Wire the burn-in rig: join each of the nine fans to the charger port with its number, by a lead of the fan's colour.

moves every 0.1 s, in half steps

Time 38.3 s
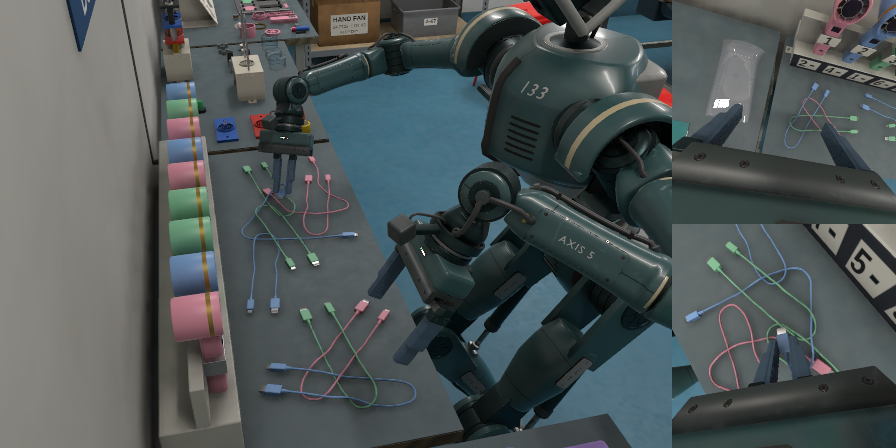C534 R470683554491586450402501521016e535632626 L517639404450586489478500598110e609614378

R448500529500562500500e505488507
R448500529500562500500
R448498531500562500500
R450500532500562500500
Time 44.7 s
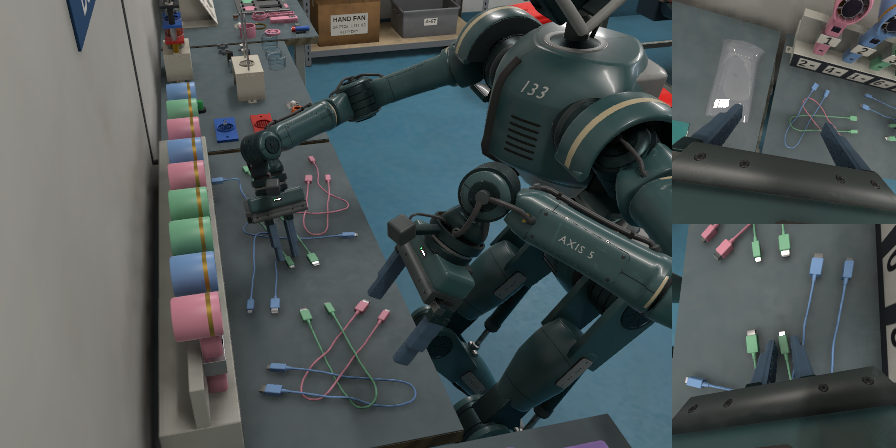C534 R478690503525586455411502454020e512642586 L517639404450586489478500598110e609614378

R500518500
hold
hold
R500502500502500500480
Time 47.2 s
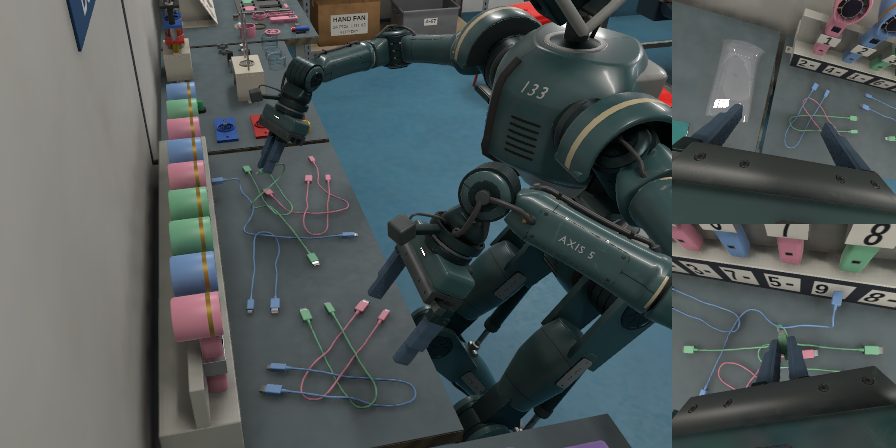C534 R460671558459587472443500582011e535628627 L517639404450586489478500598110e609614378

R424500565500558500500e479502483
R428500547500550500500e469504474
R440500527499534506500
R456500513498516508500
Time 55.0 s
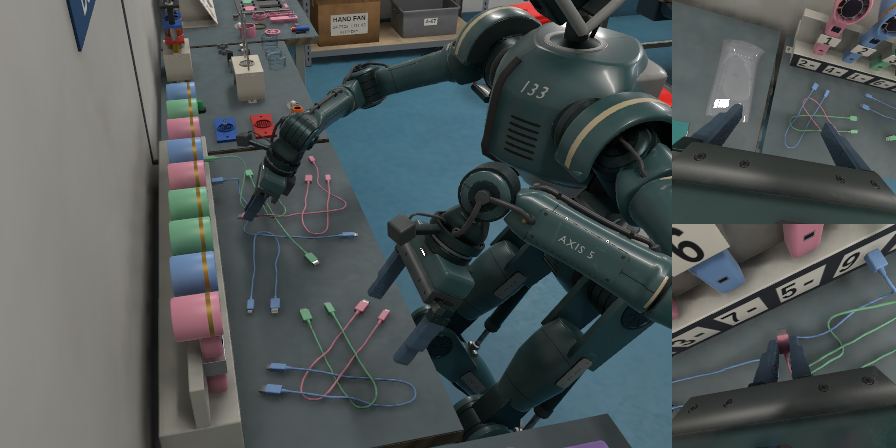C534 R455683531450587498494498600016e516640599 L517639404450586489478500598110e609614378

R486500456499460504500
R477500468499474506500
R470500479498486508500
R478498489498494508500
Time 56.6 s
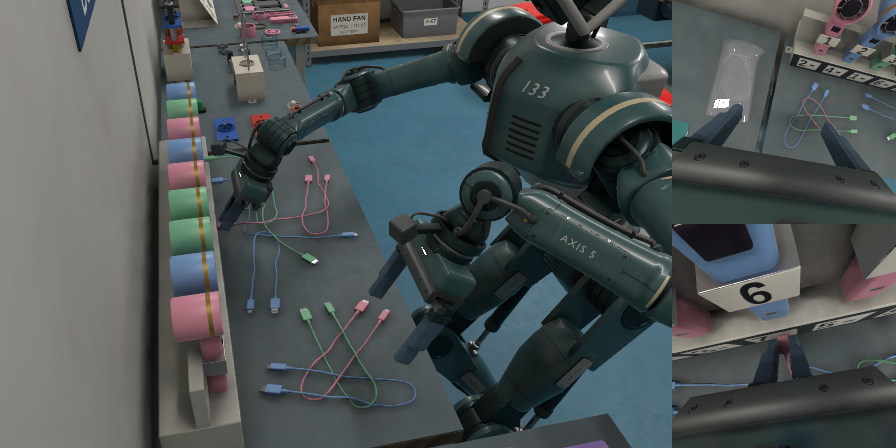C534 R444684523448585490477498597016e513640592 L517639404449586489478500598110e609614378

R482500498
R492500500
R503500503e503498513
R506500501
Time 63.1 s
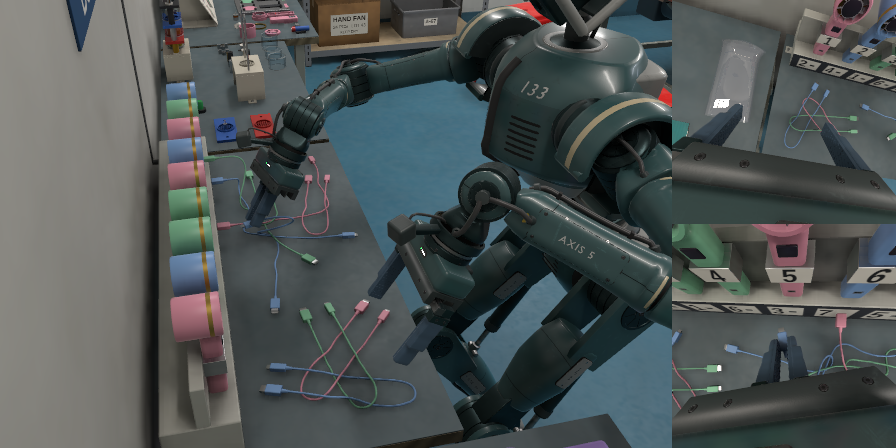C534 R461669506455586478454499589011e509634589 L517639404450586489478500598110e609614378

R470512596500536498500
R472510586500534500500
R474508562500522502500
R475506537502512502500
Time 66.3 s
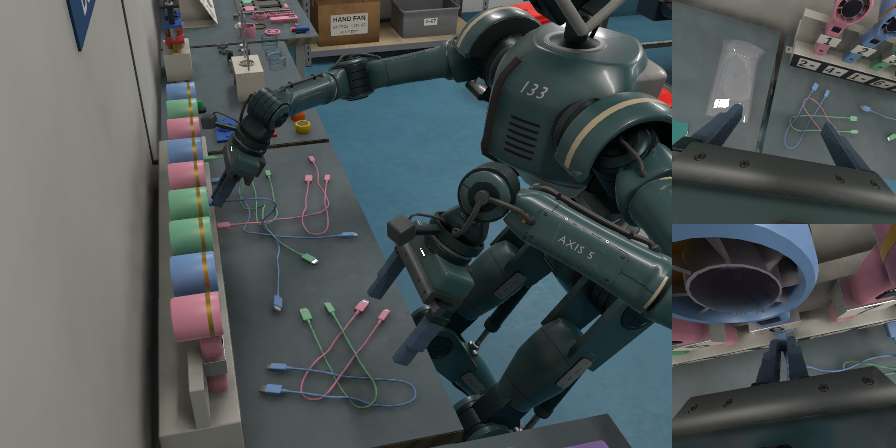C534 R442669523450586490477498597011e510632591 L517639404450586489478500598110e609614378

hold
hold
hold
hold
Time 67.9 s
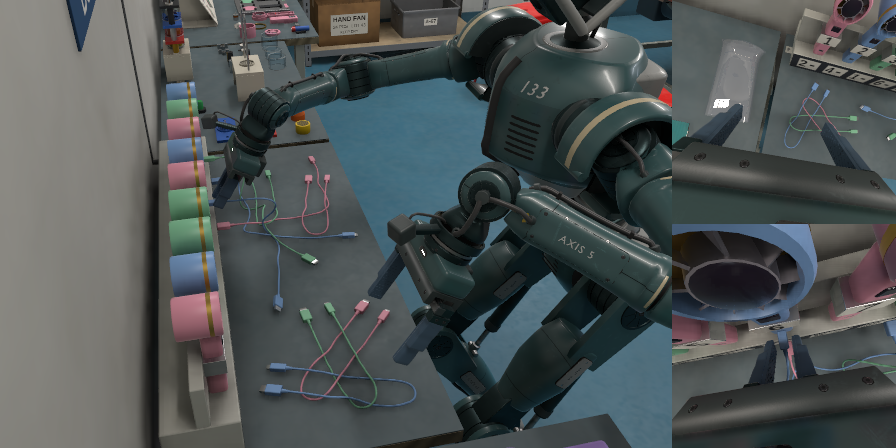C534 R442669523450586490477498597023e510632591 L517639404450586489478500598110e609614378

R509488504 L491506510500494500460
R519474506 L482514525500484500460
R532464524 L470526542500472500460
R543458547 L460532557500462500460
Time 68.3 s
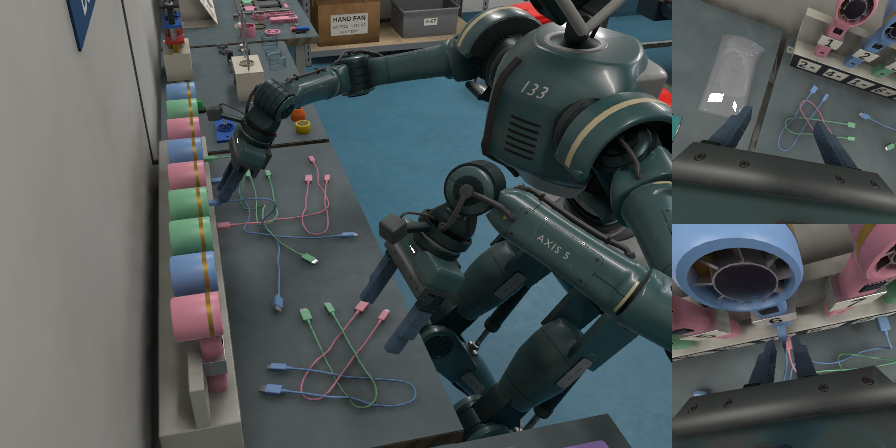C534 R446665525450586490477498597023e510631595 L514642408451586484468500595082e600620378

R549458565 L453538569500456500460
R550460575 L448540574500454500460e363552551
R551464581 L448542576500452500466e370522556
R551464583 L449540579500452500500e379496561
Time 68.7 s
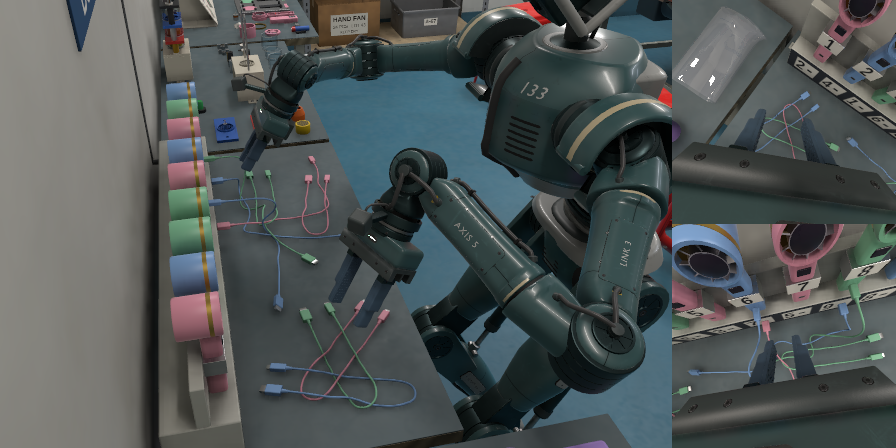C534 R456656540450586490477498597023e518628610 L503651423459586469439500579046e572630388

R551462583 L451542579500452500500e389482565
R553462582 L451544579500452498500e395476572
R553464582500500498500 L451544579500452498500e402472580
R551464583 L451542579502452500500e413470585
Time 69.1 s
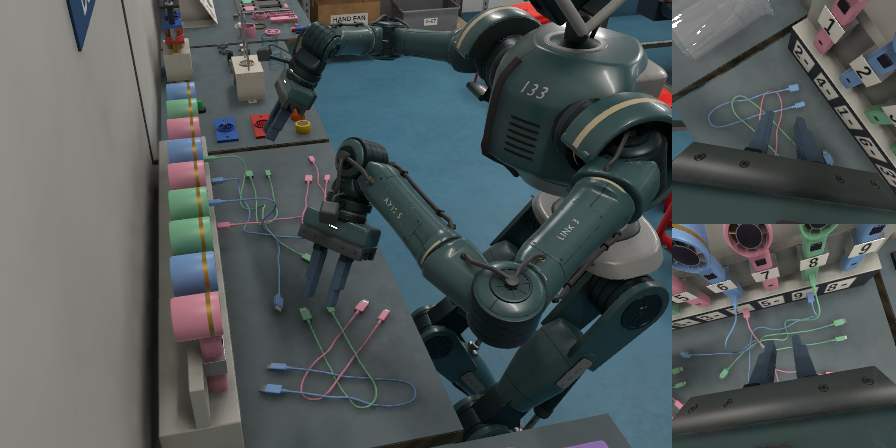C534 R467648557451586489477499597023e530621625 L493659440473586456416501554030e550625403

R548464579500500498500 L451542579502452500500e418468596
R543466571 L451542579500452500500e427468604
R536474558 L453544581500452500500e435468614
R525482543 L453546581502452500500e448474619
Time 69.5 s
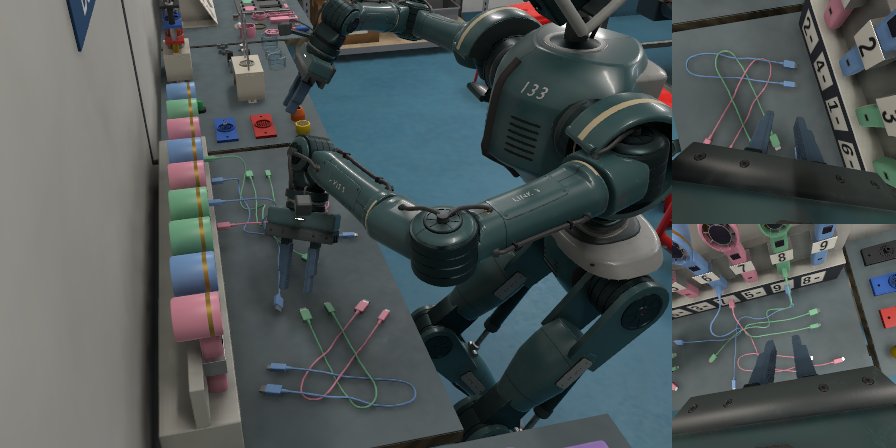C534 R476642572451587489477499597023e545614636 L483668456490585449402501522030e534619425

R514490522 L456548574502456500500e460484622
R505498507 L461550565502464500500
L468546550502474500500
R500500500 L479540536502482500500
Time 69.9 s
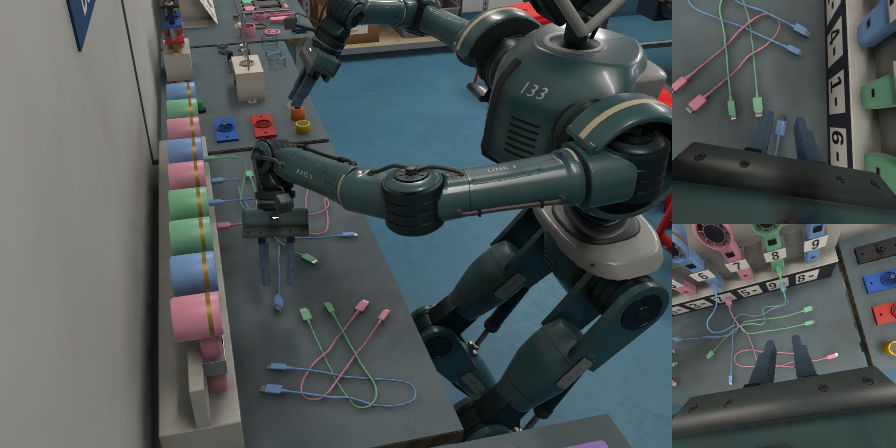C534 R478640575452587489477499597023e549612638 L474677469503585448400501495030e528619449

L489524520
L496510507
hold
L500502500500500500500
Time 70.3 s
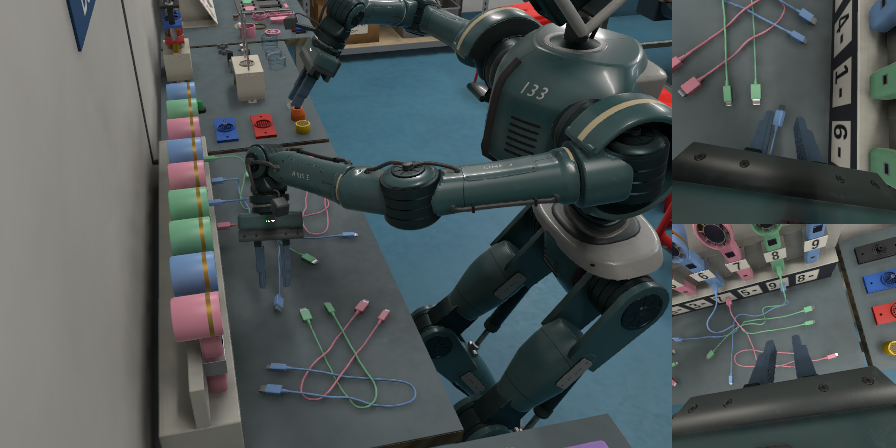C534 R478640574452587489477499597023e549612638 L473680472505585448400500491030e528621454

hold
L500500500
hold
L505508497500506502500
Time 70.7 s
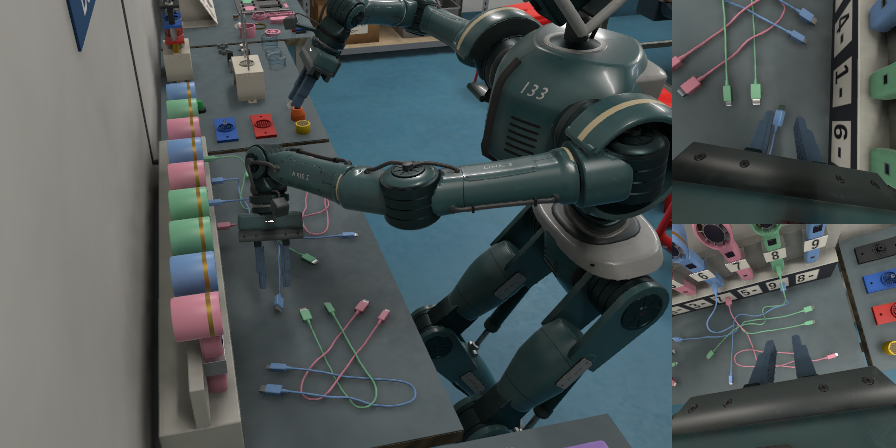C534 R478640575452587489477499597023e549612638 L473681472505585448400500491030e528621454

L510516494499514506500
L512518492497512522500
L509514496499506541500
L506510499500502545500
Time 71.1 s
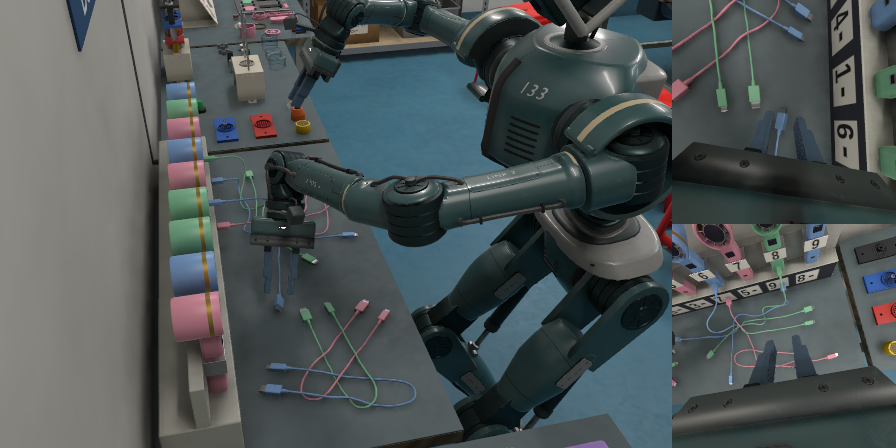C534 R478640574452587489477499597023e549612638 L475684471488584447401485498030e529623444

L504508501499500539500e506498464
L500516502500500525500
L496524501500500510497
R500500500 L496522499500500502496
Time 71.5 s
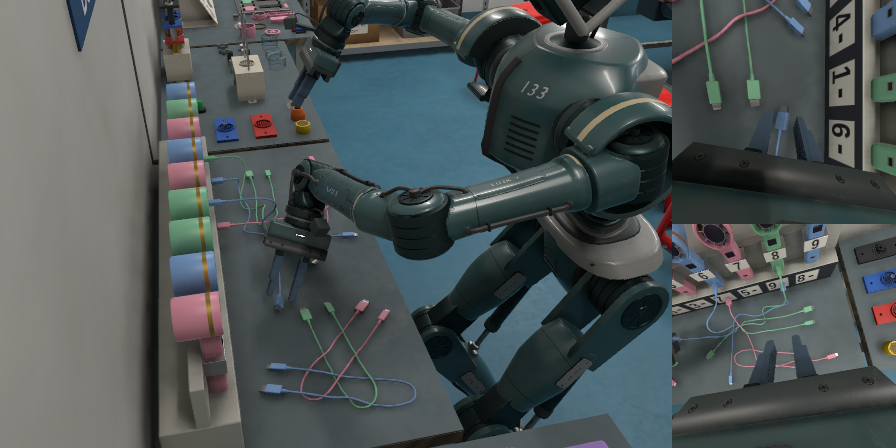C534 R478640575452587489477499597023e549612638 L475687471472580447406466499027e531624440

L498510500500500500497
hold
L500498500500500498497
hold
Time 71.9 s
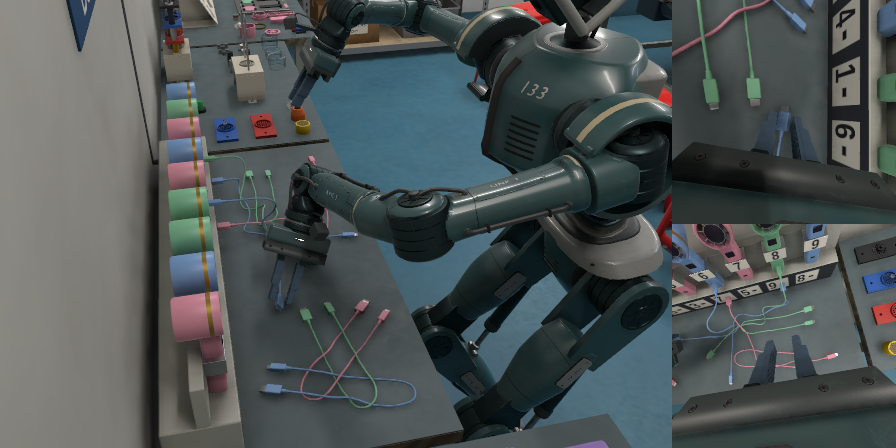C534 R478640575452587489477499597023e549612638 L475688471472580447406466499021e531625440

L500500502500500500497
hold
L500502500500500500497
hold
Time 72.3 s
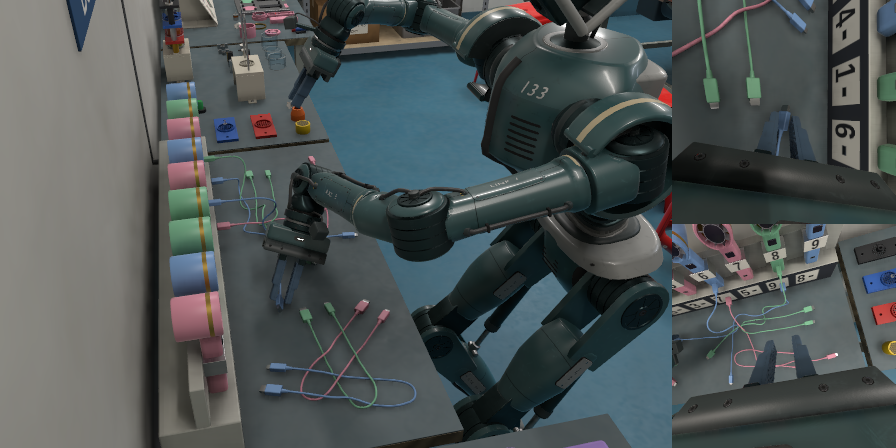C534 R478640575452587489477499597023e549612638 L475688471472580447406466499016e531625440

L498500500500500500497
hold
L500500500500500500497
hold
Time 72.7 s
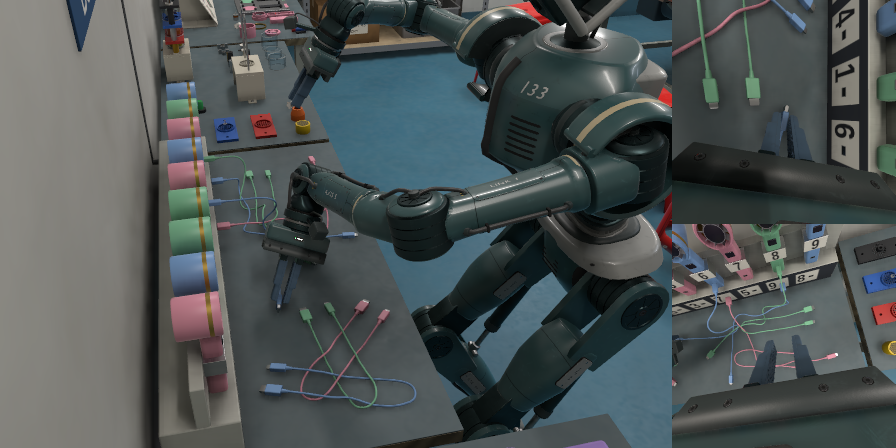C534 R478640575452587489477499597023e549612638 L475688471472580447406466499010e531625440

L500500500500500500497
L500500500
hold
L498504500500500492500
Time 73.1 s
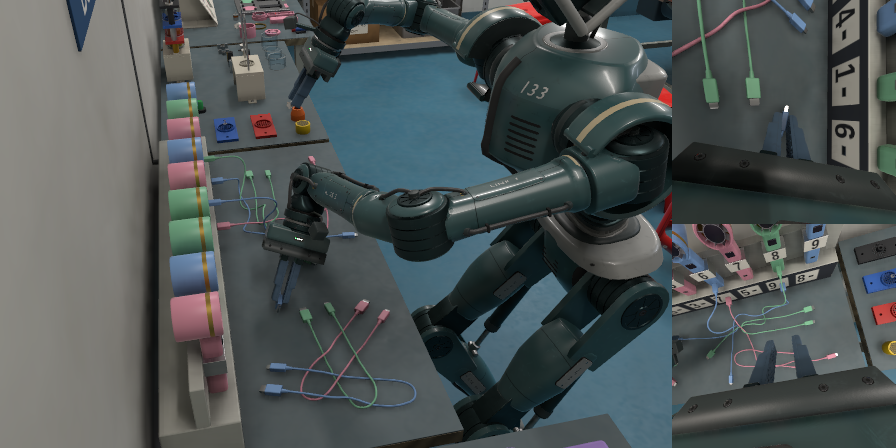C534 R478640575452587489477499597023e549612638 L475688471472580447406466499009e531625440

L498508500500500482500
L498512500501500469500
L498516500501500459500
L500518500501500459500
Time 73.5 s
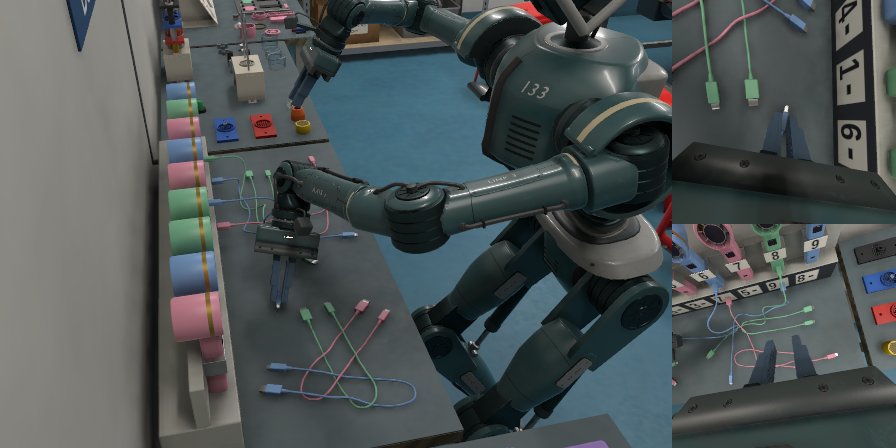C534 R478640575451587489477499597023e549611638 L474688471488584447401485498009e530625446

L502520500501500467500
L504520501502500482500
hold
hold
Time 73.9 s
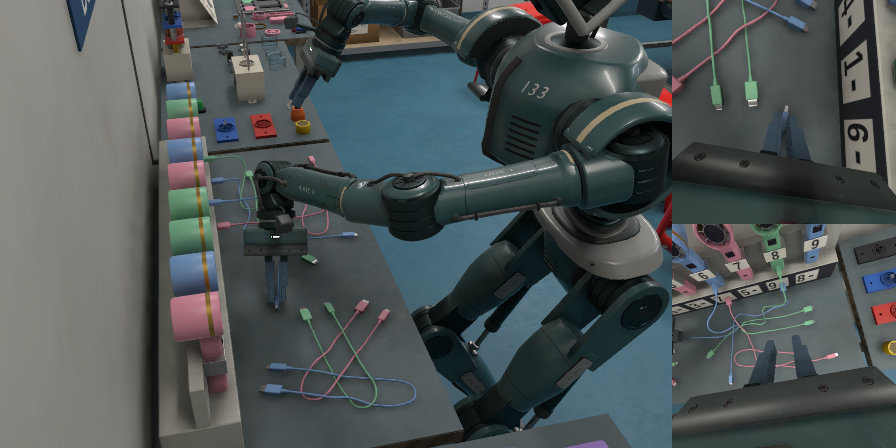C534 R478640575451587489477499597023e549612638 L474688471500585447400499497009e529625453

L506518501
L504516501
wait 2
L506512501501500504500
L506508499501500515500
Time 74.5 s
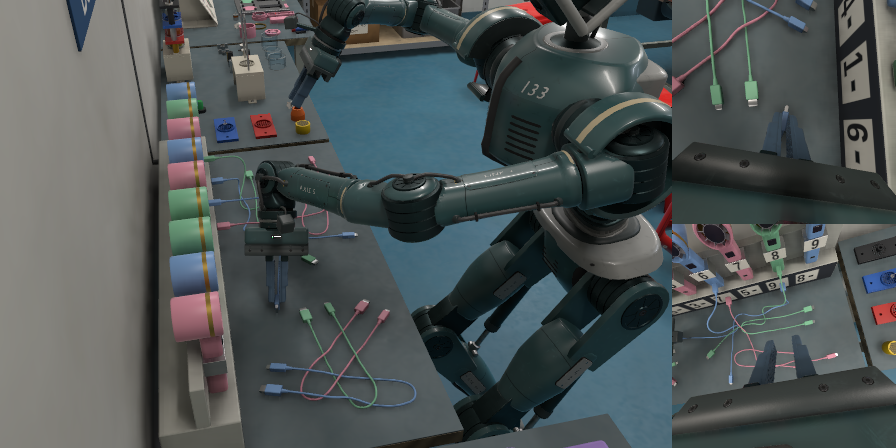C534 R478640575452587489477499597023e549612638 L474688471498584446400496497009e529625452

L504508499501502531500
L502506500500500545500e507496442
L500506500502500556500
L498504500501500560500
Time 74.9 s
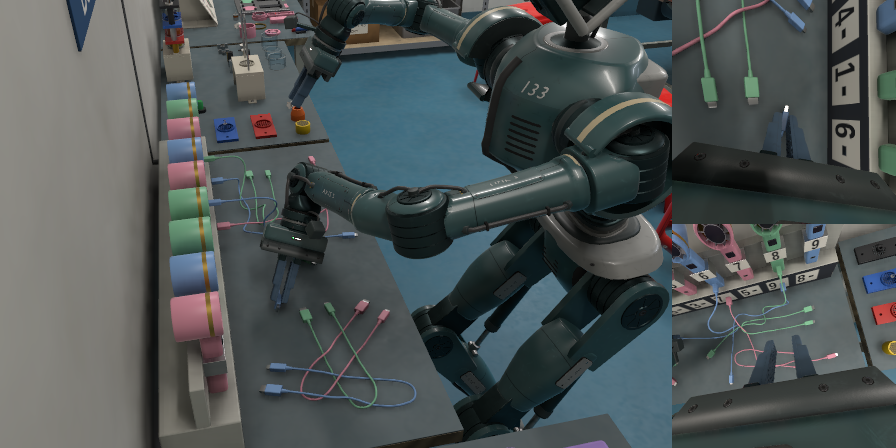C534 R478640575451587489477499597023e549611638 L474688471469579446407463499009e530625441

L498502498499500557500e513520462
L498500498501500551500e524560467
L500498500501500541500
L500496498499500531512e530570484
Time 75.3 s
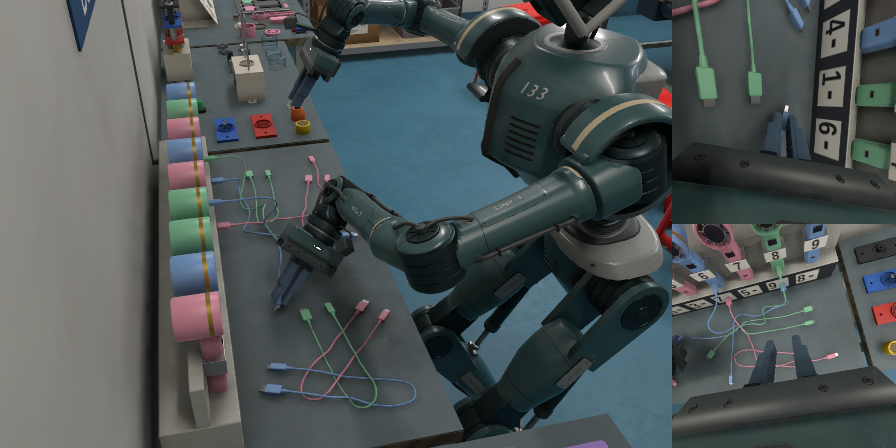C534 R478640574452587489477499597023e549612638 L474688471445564447425434499009e534634435

L498492498498500516500e520544492
L500492498e513526497
Le504508499
L502496502
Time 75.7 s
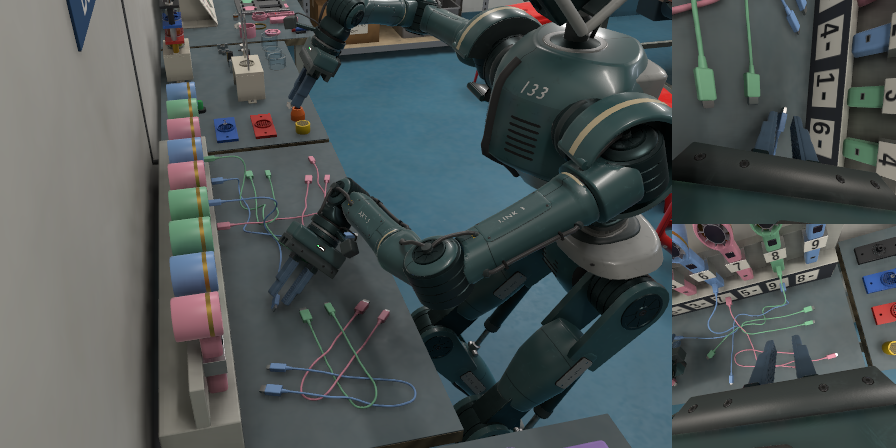C534 R478640574452587489477499597023e549612638 L474687471442561446427431499021e538640433

L508486508
L515474514
L513472515501500488500
L508476512500500471500
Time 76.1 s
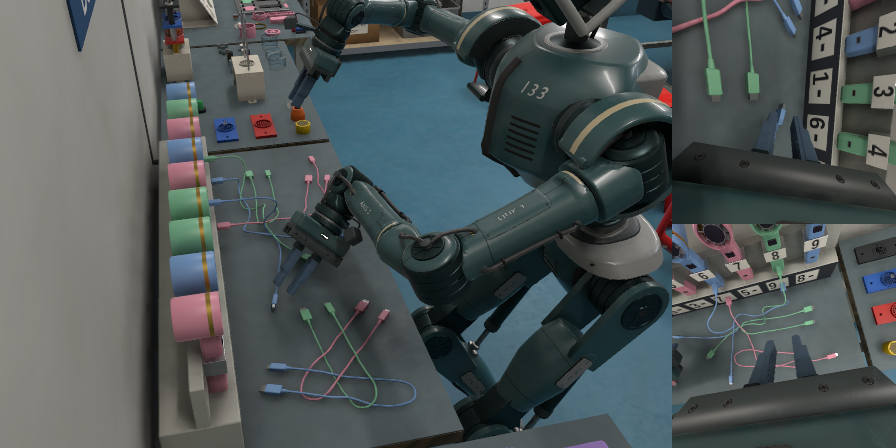C534 R478640574452587489477499597023e549612638 L477682474446565447424435499021e537639434

L501484506502500457500
L495492503501500449500e483476529
L492496500500500445500e481472539
L492496498500500445500e481472545
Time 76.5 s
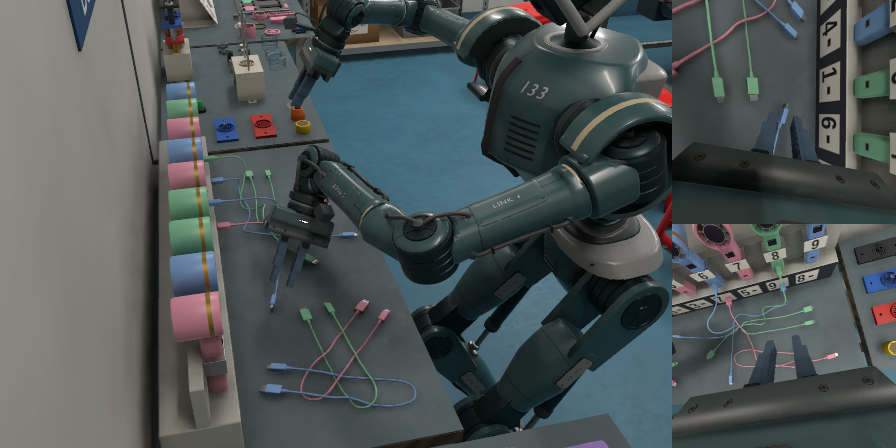C534 R478640575452587489477499597023e549612638 L476680474473580447406467499021e533634440

L492494498501500449500e483474549
L494494499502500455500e486478550
L496496499502500464500
L496498499501500476500
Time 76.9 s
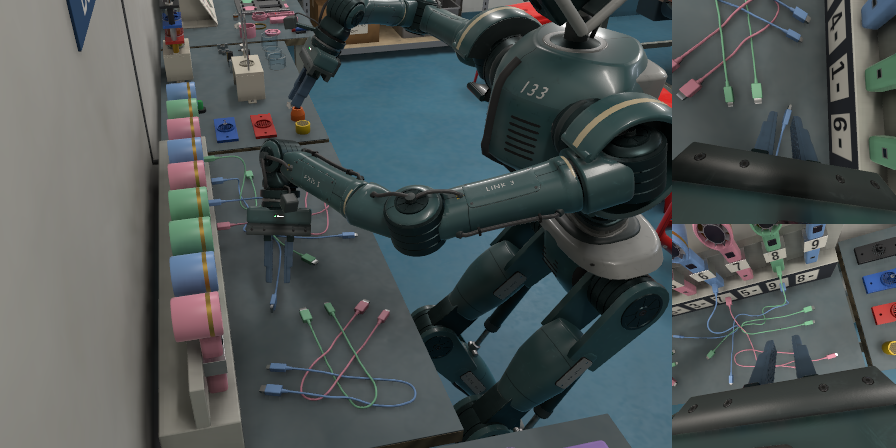C534 R478640575452587489477499597023e549612638 L475679474499585448400497498021e530630450

L498498500501500488500
L500498500499500496500
L500500500
hold
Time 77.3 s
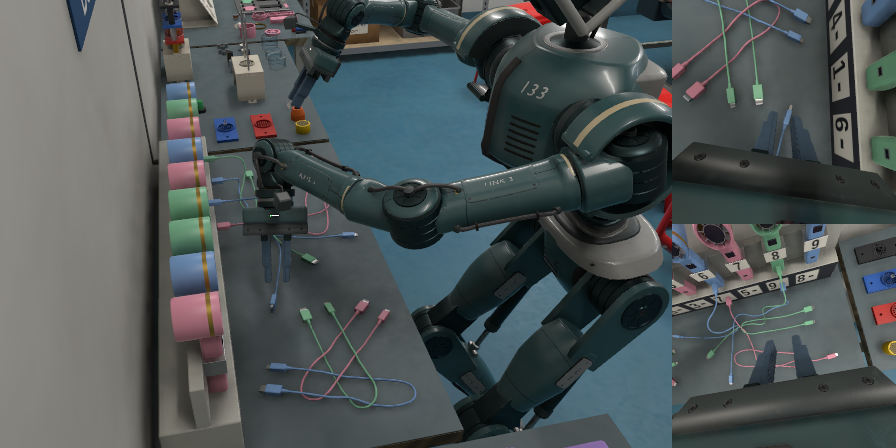C534 R478640575452587489477499597023e549612638 L474679474502585447400501498021e530629453

L500502500500500500510
hold
L500500500
hold
L498502500500502502500
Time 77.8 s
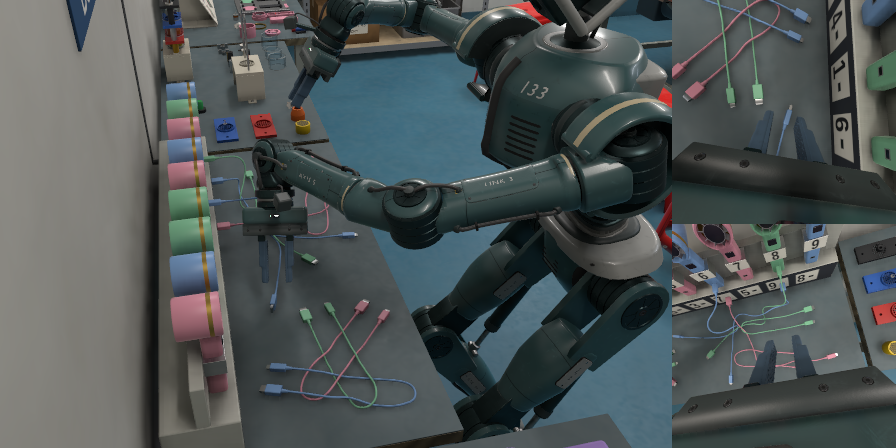C534 R478640575452587489477499597023e549612638 L474679474502585447400501498031e530629453

L494514492500508500500
L489530487500514500500
L489538487500512500500
L494538492500508500500
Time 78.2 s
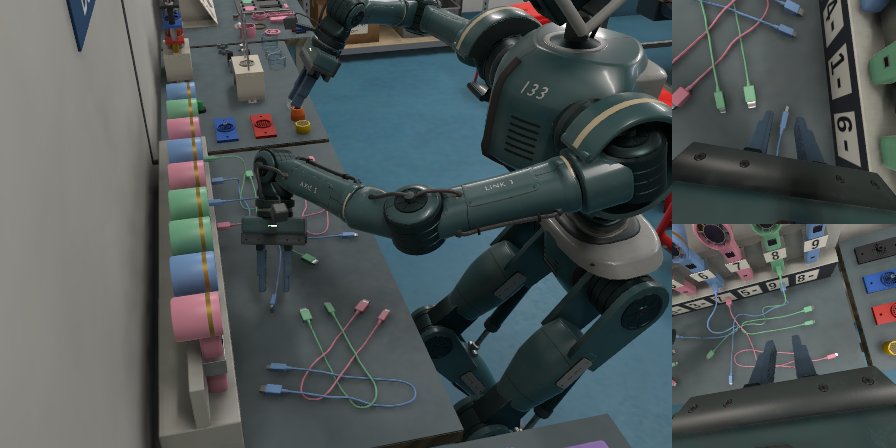C534 R478640574452587489477499597023e549612638 L473684472498585447400501505031e531631452

L498536498
L500534500
L500520500
hold
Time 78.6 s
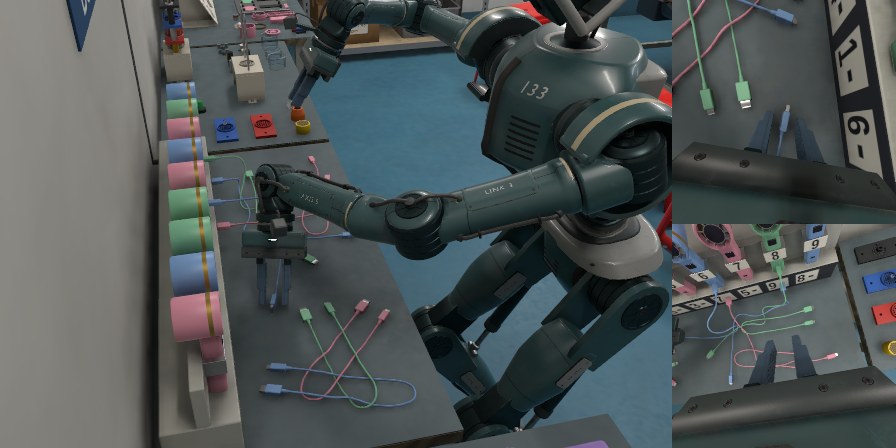C534 R478640575452587489477499597023e549612638 L472690471497585447400501506030e531633453

hold
L500504502500500500470
hold
hold
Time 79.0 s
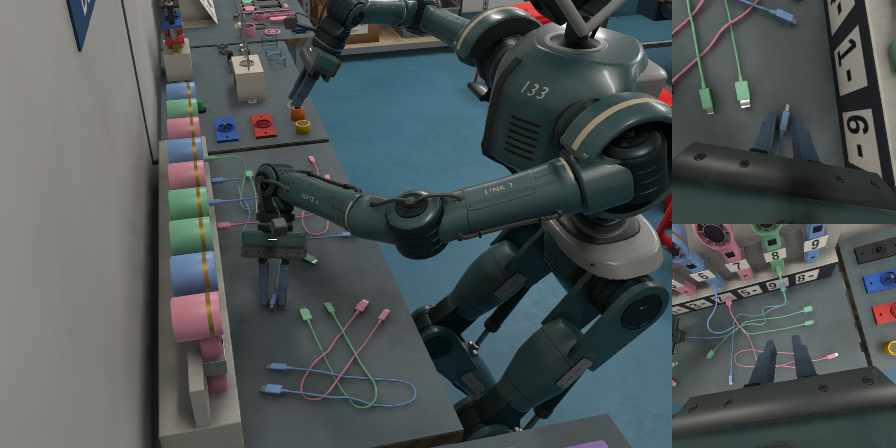C534 R478640575451587489477499597023e549612638 L472690471497585447400500506018e531633453

hold
hold
hold
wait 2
L502486498
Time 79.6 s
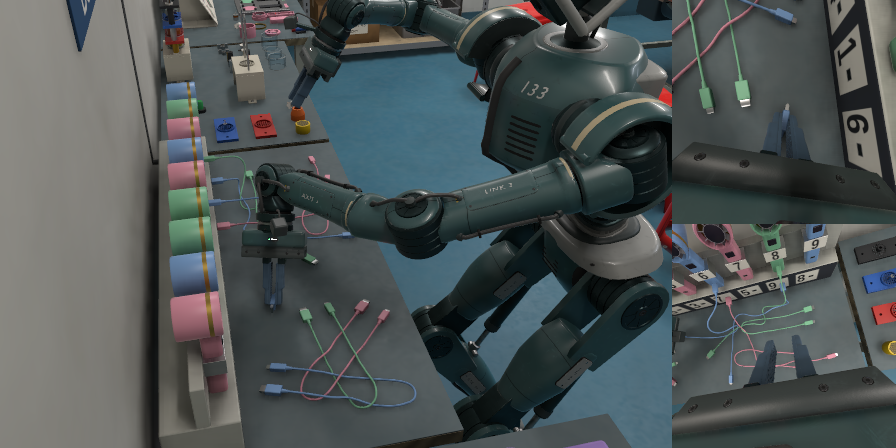C534 R478640575452587489477499597023e549612638 L472690472497585447400500507008e531633453

L503468497500500500500e495482485
L500456490500498510500e496478464
L503458478501498521500
L505474462502496535500
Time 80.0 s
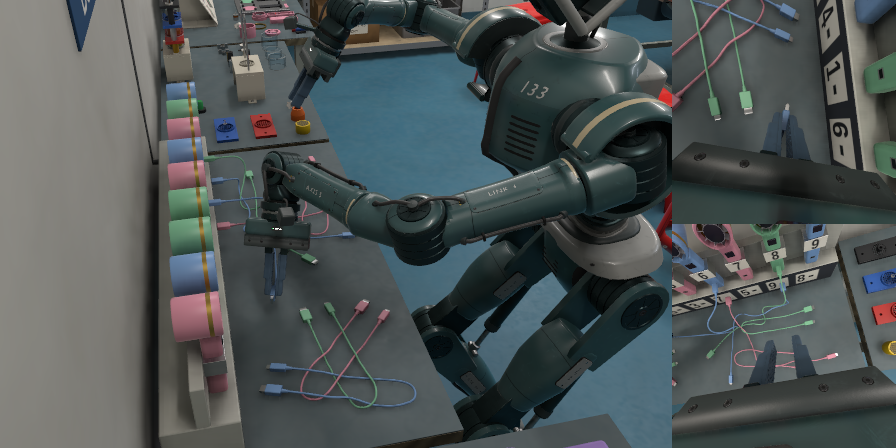C534 R478640575452587489477499597023e549612638 L473682469489584448401490506008e531631446

L506486448501496548500
L509496443500496553500
L511496443500496555500
L511494445502494556500
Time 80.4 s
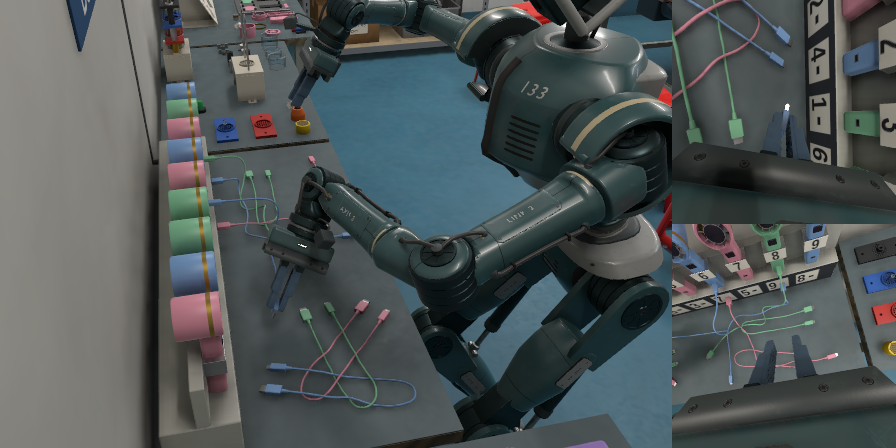C534 R478640575452587489477499597023e549611638 L475681457459574447412453503008e538634426

L510496447502496552500
L510510457501496541500
L507528471500498529500e535536473
L503538486501498515500e528544494
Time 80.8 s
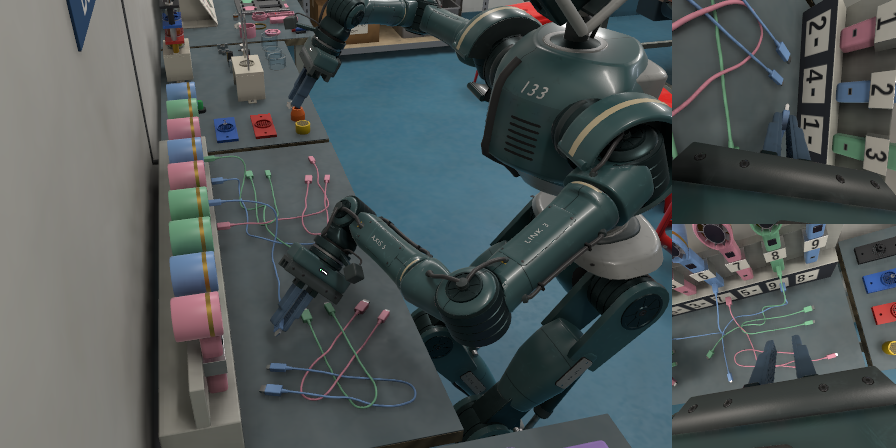C534 R478640575452587489477499597023e549612638 L476684449441561447427431501008e546640415

L499536494501500504512e521544505
L498518500500500500500e515530507
L500502502e507518506
hold
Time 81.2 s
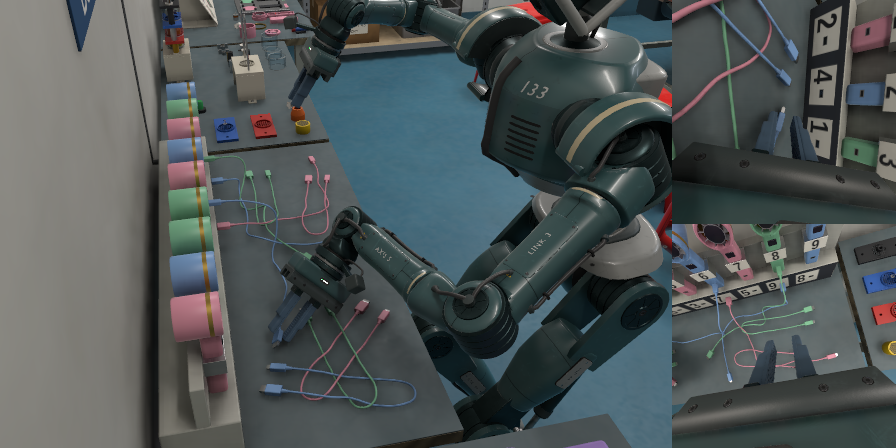C534 R478640575452587489477499597023e549611638 L476687449441561447428431500020e550646416

L502496500
L508484508
L515474514500500498500
L513470515499500487500
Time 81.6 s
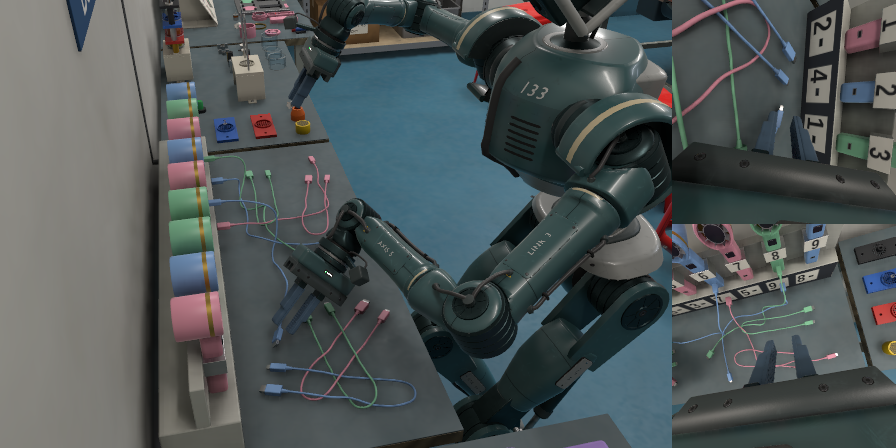C534 R478640575452587489477499597023e549612638 L478683451442562447427432500020e550646416

L508476510500500473500
L499484506499500459500
L495492503499500449500
L492494500500500445500e462468539
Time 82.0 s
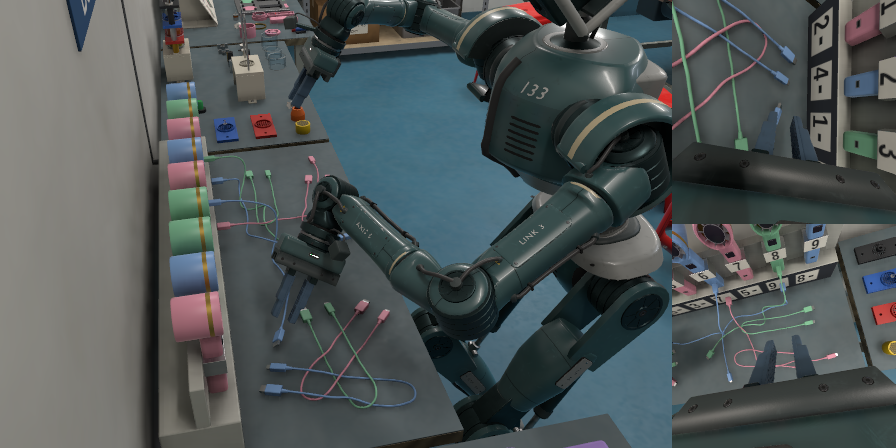C534 R478640575452587489477499597023e549612638 L478680452464576447410457500020e544642420

L492496498501500443500e462466542
L494494499502500447500e465470545
L496494501502500453500
L496494499500500465500
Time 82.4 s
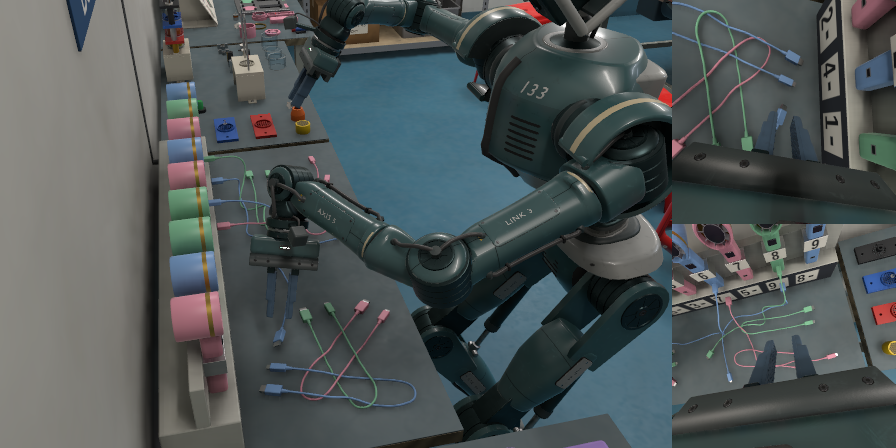C534 R478640575452587489477499597023e549612638 L477679452494585448400492500020e537636429

L496496499500500475500
L498498500
hold
L500500500500500500500
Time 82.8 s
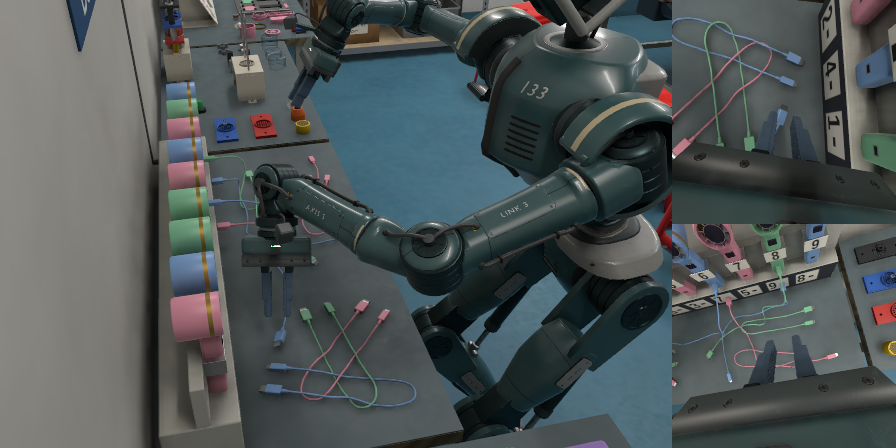C534 R478640574452587489477499597023e549612638 L477679452500585447400500500020e535634433

hold
hold
hold
hold
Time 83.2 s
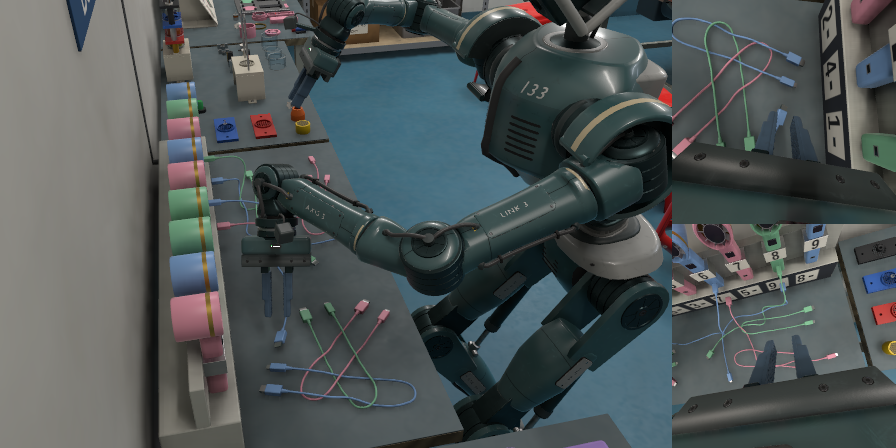C534 R478640575452587489477499597023e549612638 L477679452501585447400501500020e535634434

hold
hold
hold
hold
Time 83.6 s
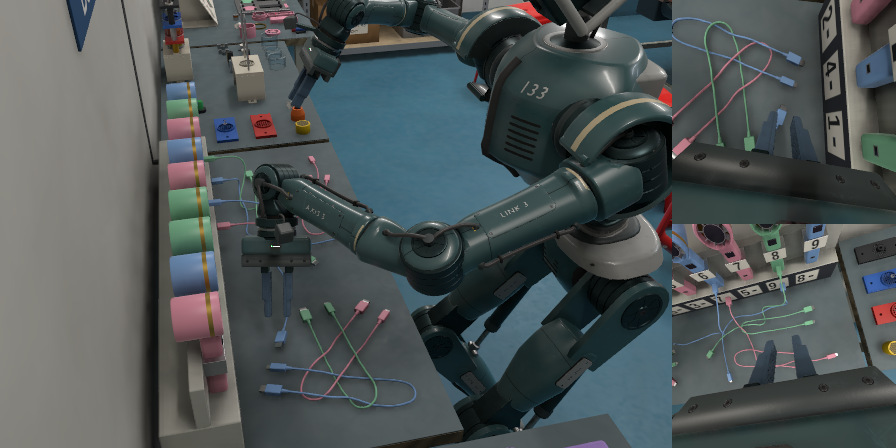C534 R478640575452587489477499597023e549612638 L477679452501585447400500500020e535634434

hold
hold
hold
hold
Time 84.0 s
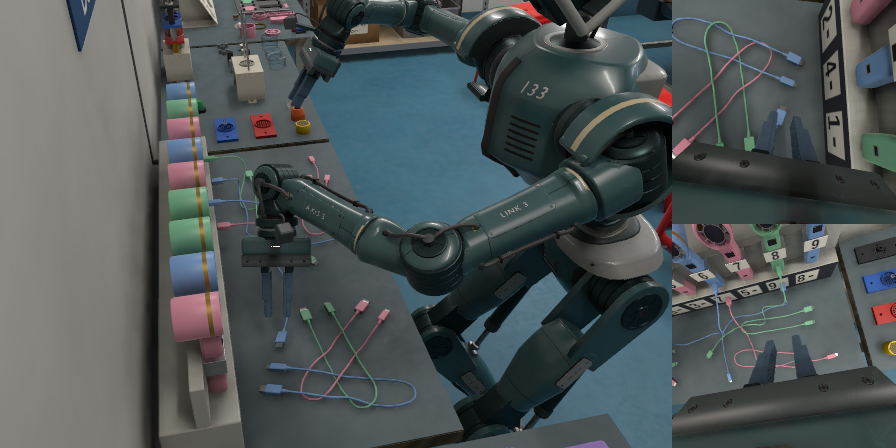C534 R478640575452587489477499597023e549612638 L477679451501585447400500500020e535634434

hold
hold
hold
hold
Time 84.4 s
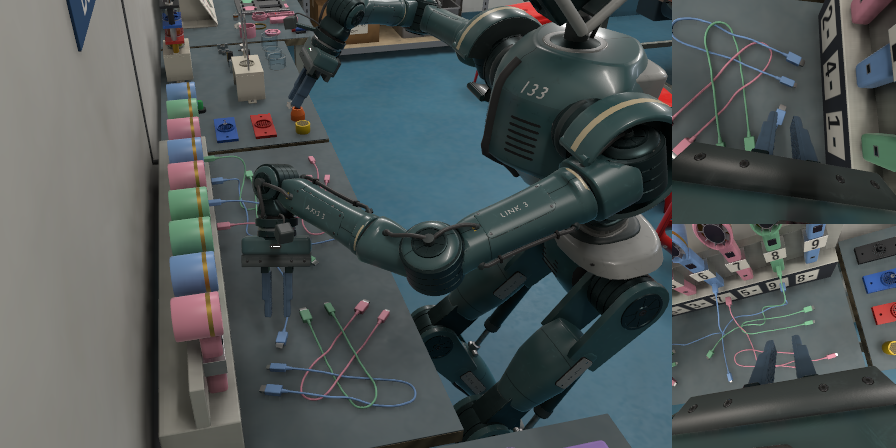C534 R478640575452587489477499597023e549612638 L477679451501585447400500500020e535634434

hold
hold
hold
L501508496500506500510
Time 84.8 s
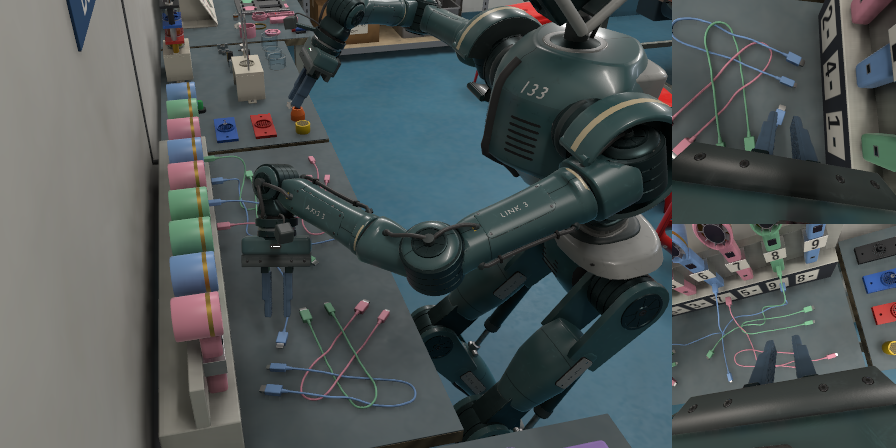C534 R478640575452587489477499597023e549612638 L476679451500585447400500500020e535634434

L504518491500514500500
L507526489500518500500
L506530491500516500500
L503532495500510500500
